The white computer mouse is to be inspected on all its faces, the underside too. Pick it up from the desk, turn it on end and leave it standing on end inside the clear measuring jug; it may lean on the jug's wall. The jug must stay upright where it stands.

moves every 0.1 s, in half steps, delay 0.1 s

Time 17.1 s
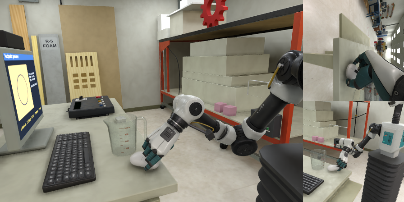C513 R496589393454582534450508414032t515514625i515577626m506543571r490540563l479539557e586589427

Rr500501498l500501498
Rm500500498
R497494500499500501500r500501499
R496486501497498503500
R493476504493498504500
R491468505493498504500
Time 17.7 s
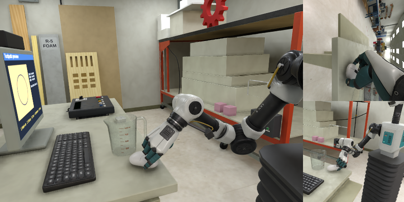C513 R495587393452582532450505413032t515514625i515577626m506543569r490541561l479540556e585587429

R488466508494500505500
R488470505496500504500t499504499i501495499
R491480502497500503500
R497488500
hold
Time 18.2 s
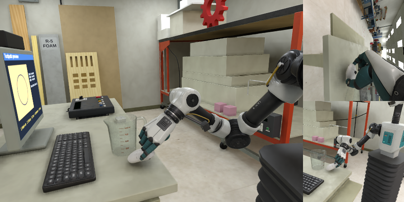C513 R493582395450582528450500413032t515513624i515577625m506543569r490541561l479540556e583584433

hold
hold
R506508495505500512500
R512516492510500523500
R518522490512502532500
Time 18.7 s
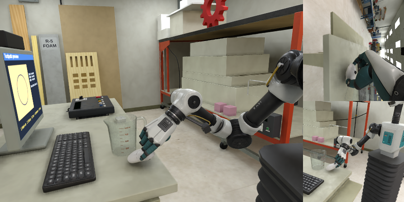C513 R493584394444577531450499413032t514513624i515576625m506543569r490541561l479540556e588586433

R516522488514502536500
R515522489515500538500
R513522491514500536500
R510518493511502530500
R506514495510502523500
